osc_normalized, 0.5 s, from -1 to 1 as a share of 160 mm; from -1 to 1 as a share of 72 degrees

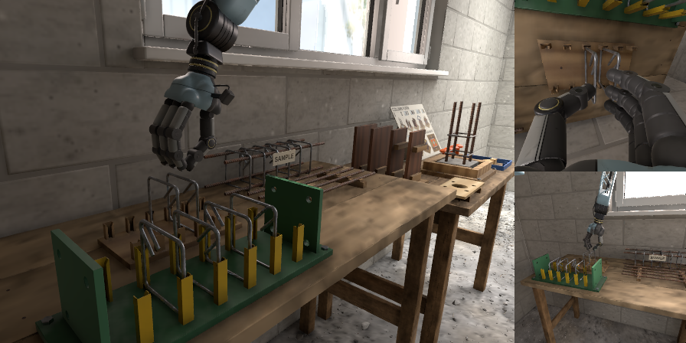R 687 -141 155, 5 30 -95, 12 94 31, 15, tips 0 -20 176, 30 18 178, 0 18 178, -30 19 178. Camera 132 344 318, 58 -78 -25, -80 -60 2

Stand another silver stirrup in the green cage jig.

[0.005, -0.004, -0.179, 0.000, 0.000, 0.000, 0.93, 0.000, 0.034, -0.001, 0.000, -0.032, 0.000, 0.000, -0.032, 0.000, 0.000, -0.032, 0.000]
